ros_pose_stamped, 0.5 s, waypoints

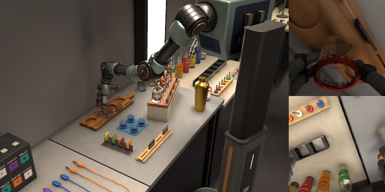R 518 -328 244, 0 0 -100, 0 100 0, 126, tips 0 -75 146, 12 74 147, -12 74 147. L 577 390 71, 9 23 -97, -94 35 0, 52, tips 0 35 145, 12 -34 146, -12 -33 146. Base. Camera -772 1127 970, 69 -54 -48, -61 -79 0
right_pose: {position: {x: 0.5175, y: -0.3277, z: 0.2437}, orientation: {x: 0.000, y: 1.000, z: 0.001, w: 0.001}}
right_gripper: {position: 0.1261}
right_thumb: {thumb_x: 0.0000, thumb_y: -0.0749, thumb_z: 0.1456}
right_index: {index_x: 0.0115, index_y: 0.0736, index_z: 0.1467}
right_middle: {middle_x: -0.0115, middle_y: 0.0736, middle_z: 0.1467}
left_pose: {position: {x: 0.5766, y: 0.3898, z: 0.0707}, orientation: {x: -0.568, y: 0.814, z: 0.071, w: 0.105}}
left_gripper: {position: 0.0518}
left_thumb: {thumb_x: 0.0000, thumb_y: 0.0352, thumb_z: 0.1452}
left_index: {index_x: 0.0115, index_y: -0.0339, index_z: 0.1465}
left_middle: {middle_x: -0.0115, middle_y: -0.0334, middle_z: 0.1465}
base: {forward: 0.0000, left: 0.0000, turn_left: 0.000}

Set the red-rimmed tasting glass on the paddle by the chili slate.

right_pose: {position: {x: 0.5175, y: -0.3275, z: 0.2438}, orientation: {x: 0.000, y: 1.000, z: 0.001, w: 0.000}}
left_pose: {position: {x: 0.5767, y: 0.3906, z: 0.0697}, orientation: {x: -0.568, y: 0.813, z: 0.071, w: 0.105}}
left_gripper: {position: 0.0671}
left_thumb: {thumb_x: 0.0000, thumb_y: 0.0440, thumb_z: 0.1454}
left_index: {index_x: 0.0115, index_y: -0.0429, index_z: 0.1469}
left_middle: {middle_x: -0.0115, middle_y: -0.0424, middle_z: 0.1469}
base: {forward: -0.0001, left: 0.0001, turn_left: 0.000}
